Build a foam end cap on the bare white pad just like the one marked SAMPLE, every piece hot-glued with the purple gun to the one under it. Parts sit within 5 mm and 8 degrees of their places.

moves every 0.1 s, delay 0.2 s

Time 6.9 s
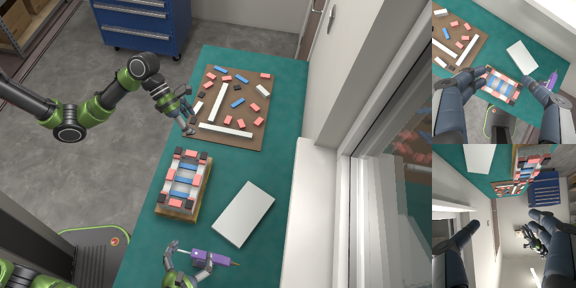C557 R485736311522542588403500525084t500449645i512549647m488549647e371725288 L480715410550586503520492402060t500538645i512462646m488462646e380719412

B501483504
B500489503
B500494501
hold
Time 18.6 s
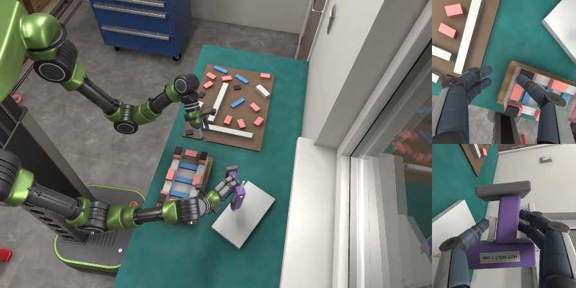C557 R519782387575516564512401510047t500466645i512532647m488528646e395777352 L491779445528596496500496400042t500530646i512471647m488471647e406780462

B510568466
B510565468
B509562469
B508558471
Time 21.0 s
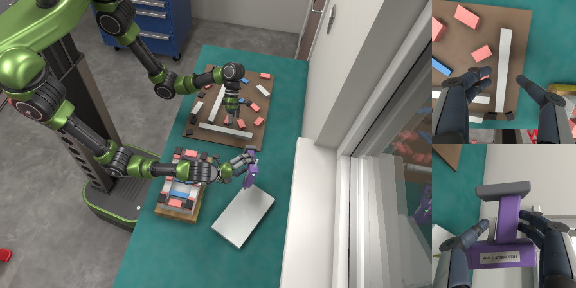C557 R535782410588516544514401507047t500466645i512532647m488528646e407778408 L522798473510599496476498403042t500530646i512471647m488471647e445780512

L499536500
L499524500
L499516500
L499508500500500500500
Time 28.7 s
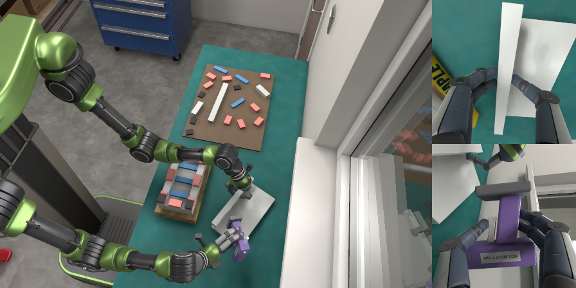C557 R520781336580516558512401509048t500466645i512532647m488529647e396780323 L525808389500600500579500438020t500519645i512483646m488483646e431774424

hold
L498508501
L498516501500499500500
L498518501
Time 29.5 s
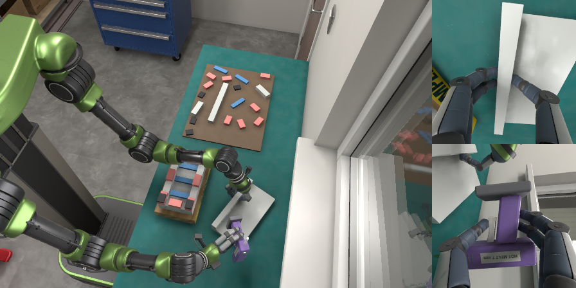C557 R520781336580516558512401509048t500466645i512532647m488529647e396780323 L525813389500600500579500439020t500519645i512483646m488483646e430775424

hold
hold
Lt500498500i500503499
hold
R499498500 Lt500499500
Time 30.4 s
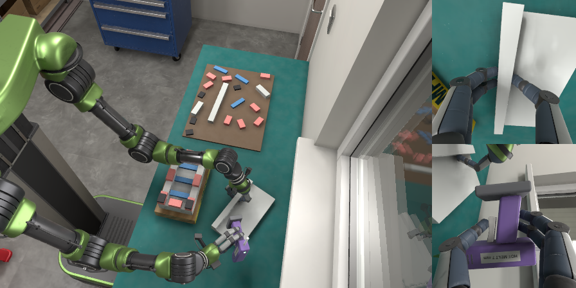C557 R520780336580516558513401509048t500466645i512532647m488529647e396780323 L525815388500600500579500439020t500520645i512483646m488482646e430775424

R512487524501501498500 L499491501t500504500i500495500m500495500
R513490527501501498500 L498483503t500508500i500491500m500491500
R514493528501501498500 L497474514t500507500
R514495527501501498500 L494470530500499500500
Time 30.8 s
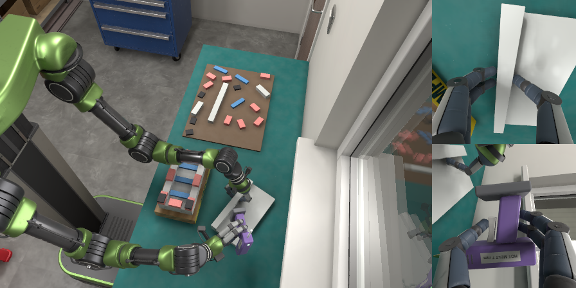C557 R523775342580514558511401508048t500466645i512532647m488529647e399779324 L525813389500600500579500439029t500524645i512478646m488478646e430775424

R515496528502501498500 L491475551500497500500
R514496528501501498500 L488484568500496500500
R514497528501502498500 L487493578500495500500
R514498528501502498500 L487496581500495500500
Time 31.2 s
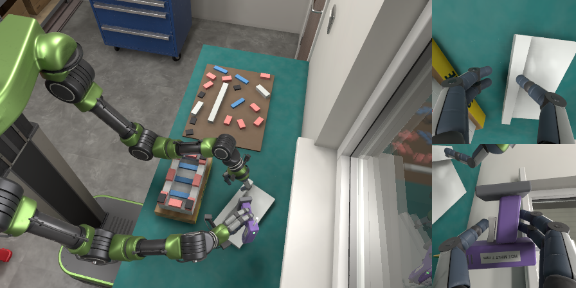C557 R529774352581511557509401506048t500466645i512532647m488529647e403778327 L523804400500600500580500440041t500530645i512472646m488472646e429776428

R515498528502502498500 L487497580501494500500
R515498527501501498500 L486497580501494501500
R515499527501501498500 L486498579501493501500
R514499527501502497500 L486499580500493500500
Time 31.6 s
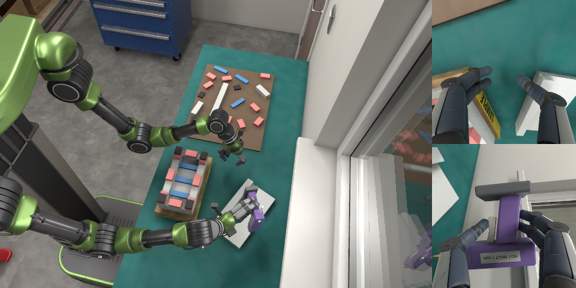C557 R535773362583508556507400504048t500466645i512532647m488529647e406776331 L519803429501600500584499446042t500530645i512472646m488471646e424780438

R514499528 L487499580500493500500
R514500527501502498500 L487499580500493500500
R515499526501502498500 L487499580501492500500
R514501527502502498500 L486500579501492500500
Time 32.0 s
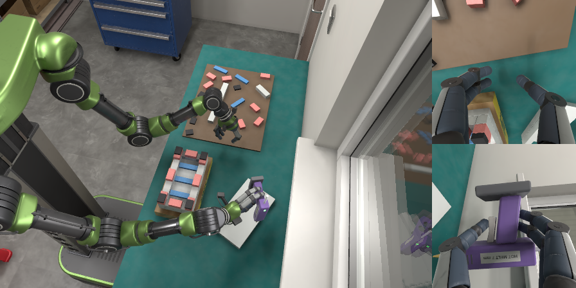C557 R540774372584505554504400503048t500466645i512532647m488529647e410773335 L514803457501600500588499453042t500530645i512472646m488471646e421781447

R514501527502502498500 L486500579501493500500
R513502527501502498500 L486501579501494500500
R513505526501503498500 L486502580500494500500
R512508524 L486505578500494500500
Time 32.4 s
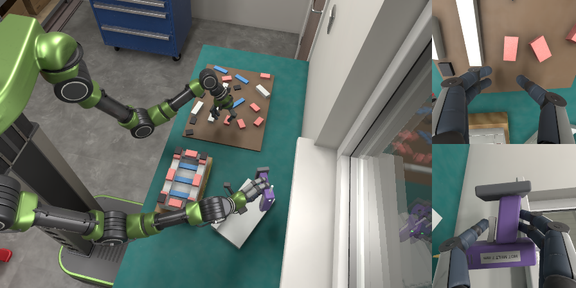C557 R546774382585502552502400501048t500466645i512532647m488529647e414770339 L510803486500600500592500462042t500530645i512472646m488471646e421779456

R509512516501502499500 L488511569501495500500
R504513508500501499500 L490517556501496500500
R500512502 L493518534
R499507500 L496513515
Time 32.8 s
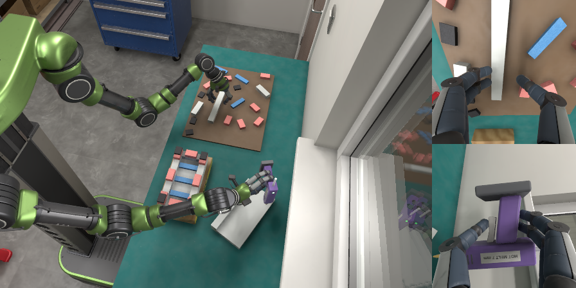C557 R551778389587500550500400500048t500466645i512532646m488529647e417767344 L506806513500600499595500468042t500530645i512472646m488471646e422775468

L498507503
hold
hold
hold
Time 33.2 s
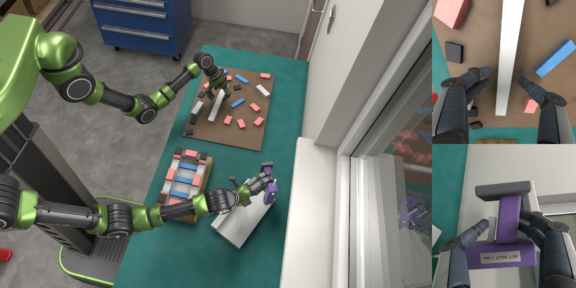C557 R551781390587500550500400500048t500466645i512532647m488529647e418766344 L505811519500600500595500469042t500530645i512472646m488471646e422774471

hold
L498499499
R498498498 L498499498
hold
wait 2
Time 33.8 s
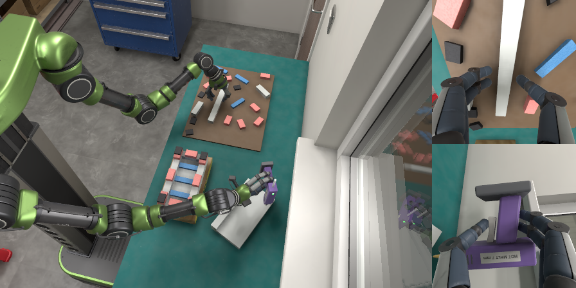C557 R551781390587500550500400500048t500466645i512532647m488529647e418766344 L505811519500600500595500469042t500530645i512472646m488471646e422774471

R498504500t500507499m500496499 L500507499t500497500i500504500m500503500
R498510500t500510498i500494499m500493498 L501514499t500491500m500504500
R498512500t500513498i500492499m500491498 L501517499t500496500i500504500m500504500
R497509498i500492499 L501513500t500496500i500504500m500504500
R493505493 Lt500497500i500504500m500504500
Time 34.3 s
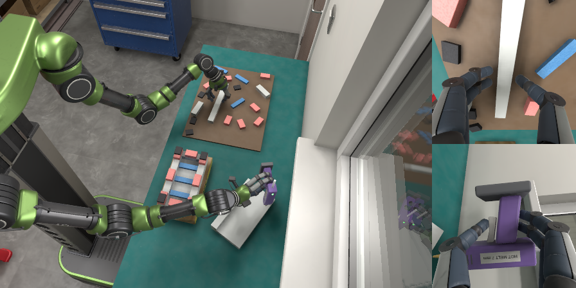C557 R551782390587500550500400500047t500467645i512532646m488528646e417767344 L505814519500600500595500469036t500527645i512474646m488473646e422774471

R488502486 Li500504500m500504500
R485499481 L498499499t500501500i500499500m500499500
R483498479 Lt500497499i500502499m500502499
R483498479 Lt500493498i500505499m500505499
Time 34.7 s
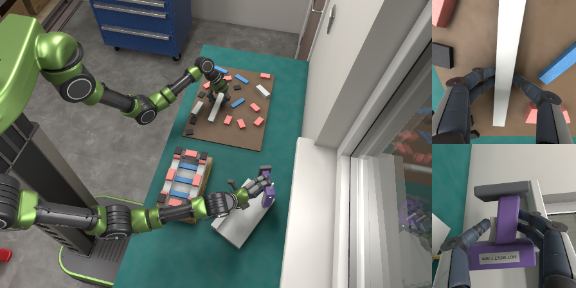C557 R549785388587500550500400500042t500469645i512530646m488526646e415768343 L506818519500600500595500469027t500522645i512478646m488478646e422775471

R484499480 Lt500490497i500508498m500508498
R484498481
R484499480 Li500507498
R484498480
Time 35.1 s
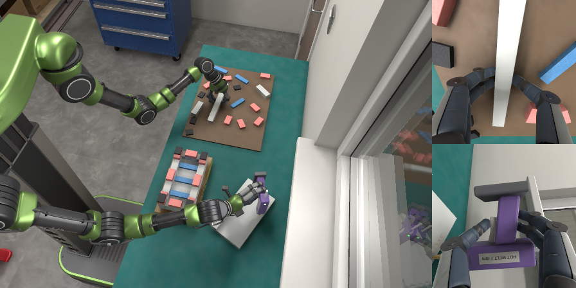C557 R544785381587500550500400500042t500469645i512530646m488526646e410773339 L505818519500600500595500469024t500520644i512479646m488479646e421775470

R484499480
R484499480
R483499480 Lt500495499i500505499m500505499
R483499480 Lm500504499
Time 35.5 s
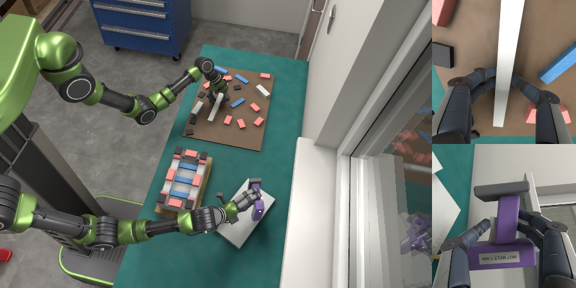C557 R538785374587500550500400500042t500469645i512530646m488526646e404777336 L505818519500600500595500469020t500518644i512481646m488481645e422775470

R484498480 Lt500496499
R484499480 Lt500497499i500503499
R485498481 Lt500498500m500502500
R489499487 Li500502500
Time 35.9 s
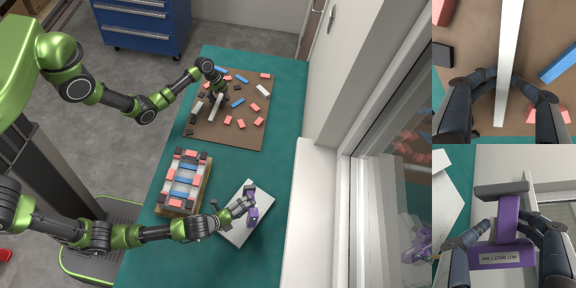C557 R533785367587500550500400500042t500469645i512530646m488526646e399780334 L505818519500600500595500469019t500517644i512482646m488482645e422775471

R494498493 Lt500499500i500501500m500501500
hold
Li500501500
Lt500500501m500500501
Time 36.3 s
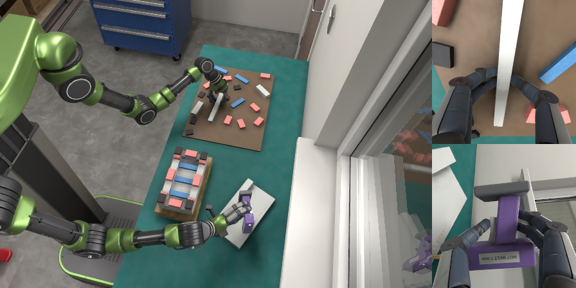C557 R529785362587500550500400500042t500469645i512530646m488526646e395781332 L505817519500600500595500469019t500518645i512482646m488482646e422775471

Li500500501
hold
Lt500500499m500499500
L500499500
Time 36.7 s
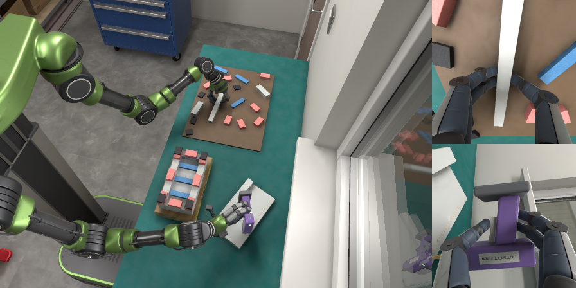C557 R529785362587500550500400500042t500469645i512530646m488526646e395781332 L505817519500600500595500469021t500519646i512481647m488481647e422775471

hold
Li500500499
L499498499t500500501
hold
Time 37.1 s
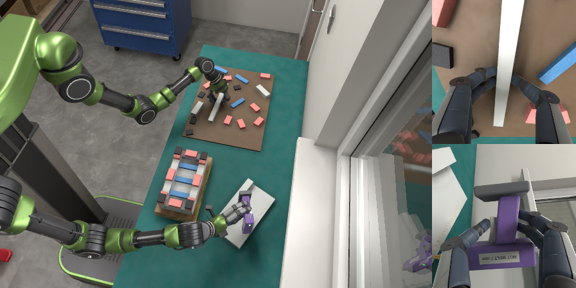C557 R529785362587500550500400500042t500469645i512530646m488526646e395781332 L506818519500600500595500469022t500519645i512481647m488480647e422774471

hold
Rt500507498i500495499m500495499 L498492499t500497499i500502499m500502499
Rt500506499i500497500m500496500 L499483496
R499496499t500505499m500497499 L503473482500502500500t500496499i500503500
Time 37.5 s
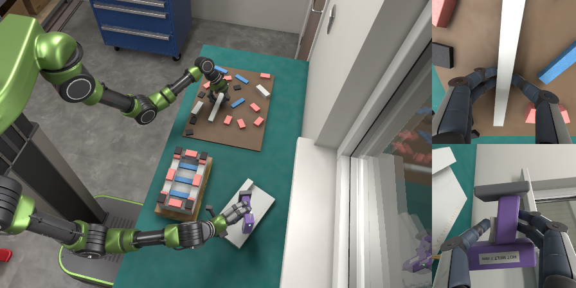C557 R529785362587500550500400500042t500469645i512530646m488526646e395781332 L506817519500600500595500469023t500520646i512481646m488480647e422774471

R499494499i500498500m500498500 L508467463500503500500m500502500
R499490499t500505499 L512472443500504500500t500497499
R498487499 L515481430500505500500i500503499
R498483499t500505499i500498499 L516489424500506500500t500498499
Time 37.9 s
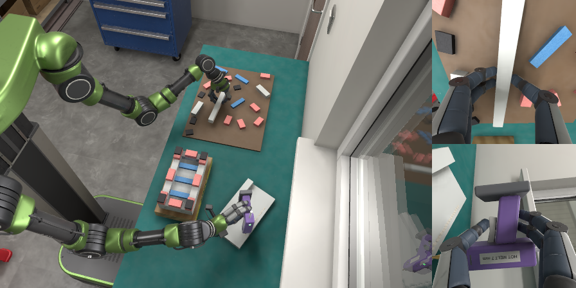C557 R529784362587500550500400500045t500467645i512531647m488527647e395781332 L507808511500600500594500467021t500519645i512481647m488480646e423775469

R497480499m500497499 L516493422500507500500i500502499
R492479498t500505499m500498499 L517495422500507500500t500499500
R486480496t500505500 L517496422499507500500
R479484493 L517496422499506500500t500498499
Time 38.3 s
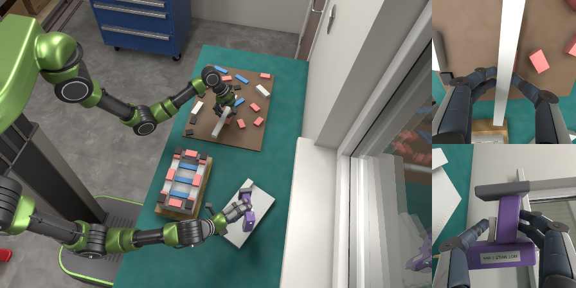C557 R529779362587500550500400500047t500466645i512532646m488528647e396781332 L513805485500600501592500460021t500519645i512481646m488481647e423778459

R476488492 L516497422499506500500t500497499
R474492492 L516498422500506500500
R474495492 L517498422500507500500i500503499
R474496492 L517498422499507499500
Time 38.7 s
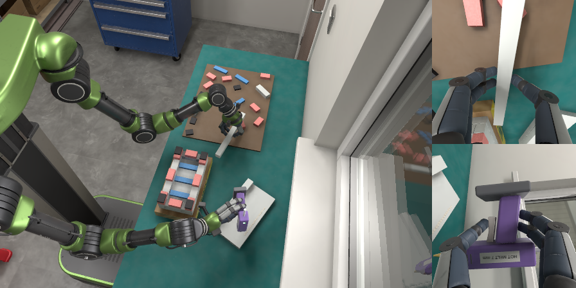C557 R522774360587500550500400500048t500465646i512532646m488528646e392783332 L520804457500600500588500453021t500519645i512481646m488481647e425778449

R474497492 L517498422499506499500
R473497492 L517498422499505499500
R473497492 L517499422500505500500m500502499
R473498492i500498500 L517499422500505500500
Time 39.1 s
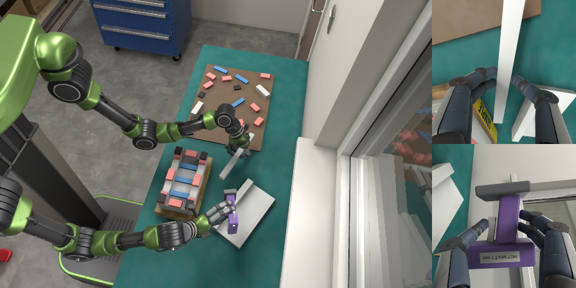C557 R514773357587500550500400500048t500465646i512532646m488528646e385785331 L526804433500600500585500447020t500519645i512482646m488481647e429777440

R474499492 L517500422500504499500
R474500492 L516500423499503499500
R473500493 L516501422499503499500
R473501493 L517502423
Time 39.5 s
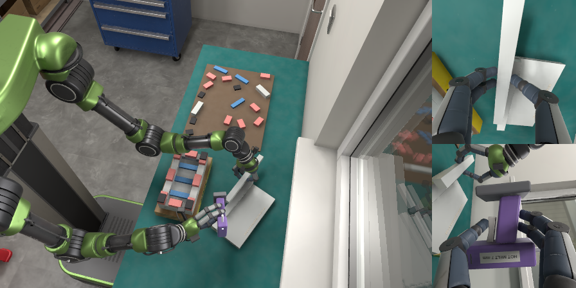C557 R504772354587500550500400500048t500466646i512532647m488528646e376787330 L533804402500600501581501442020t500519645i512482646m488481646e436772430

R474502493 L516504424500502499500
R477505493 L514510433
R480508494 L511515445499501499500
R487508497 L507516466
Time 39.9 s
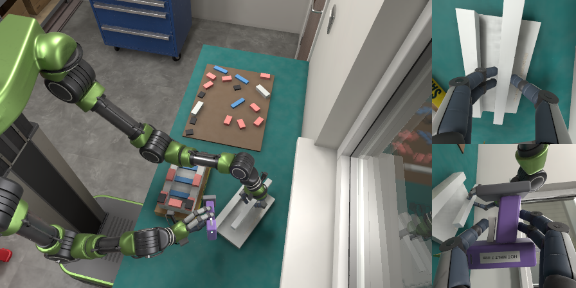C557 R495773352587500550500400500048t500466646i512532647m488528646e368789330 L539805375500600501580501439020t500519645i512482646m488481646e444763417

R493507499 L503513485
hold
L500503502
hold
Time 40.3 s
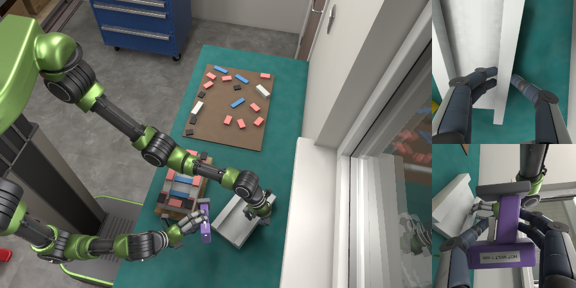C557 R491776350587500550500400500048t500466646i512532647m488528646e362789331 L542811363500600500579500439020t500518645i512482646m488481646e449755409

hold
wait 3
R499500501
R499500502 L499499502
hold
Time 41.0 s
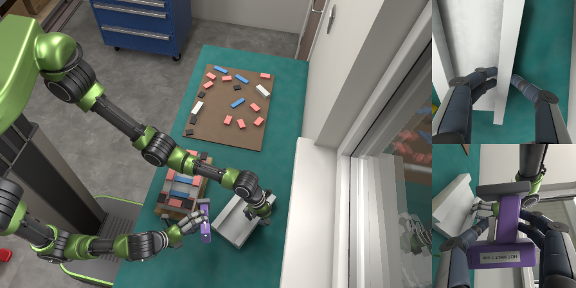C557 R491777350587500550500400500048t500466646i512532647m488528646e362789331 L542811363501600500579499439020t500518645i512482646m488481646e449755409

hold
hold
L500501503499499501500
L501502504499497502500
L501505504
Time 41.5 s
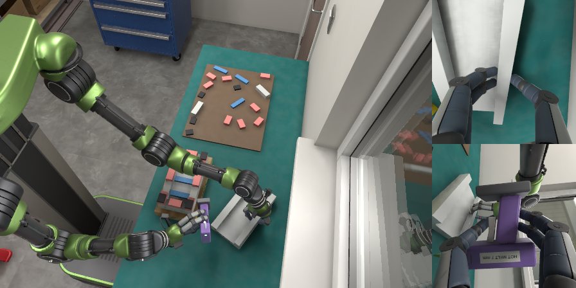C557 R491777351587500550500400500048t500466646i512532647m488528646e361789331 L542811363501600500579499439020t500518645i512482646m488481646e449755410

L500507502
L499507501
L499505501
hold
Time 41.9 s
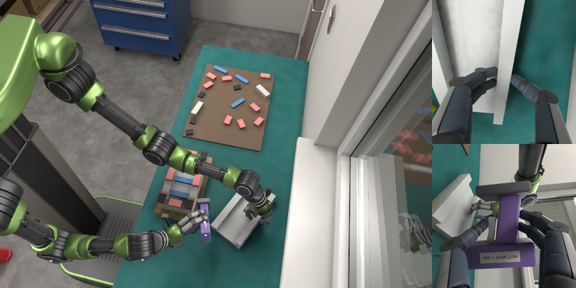C557 R491777351587500550500400500048t500466646i512532647m488528646e361789331 L543813364499600499581500441020t500518645i512482646m488481646e450754410

hold
hold
R501495501 Li500502500m500501500
R503491503 Lt500499500i500501500m500501500
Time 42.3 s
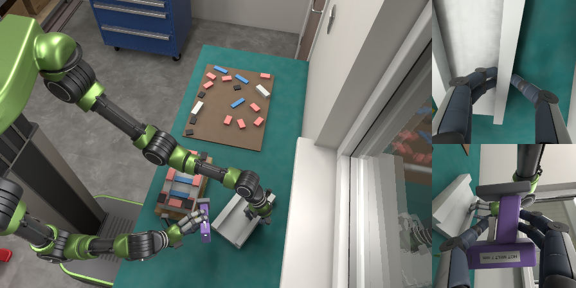C557 R491777351587500550500400500048t500466646i512532647m488528646e361789331 L543814365499600499581500441020t500518645i512482646m488481646e450754410

R508489506 Lt500501500i500499500m500499500
R514490510 L498500501t500503500i500498500m500498500
R518493512 L498493501t500504500i500496500m500496500
R519495513 L498485502t500504500i500495500m500495500
